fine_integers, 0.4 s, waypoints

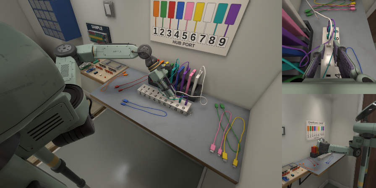R 669 -128 81, 1 -67 -74, -100 -2 0, 24. Base. Camera 168 -330 534, 58 47 -66, 60 -80 -4
66869,-12838,8077,18088,-17840,7004,2438,0,0,0

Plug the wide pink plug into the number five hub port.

66764,-9801,12760,18760,-19404,5317,2436,-6,3,-1
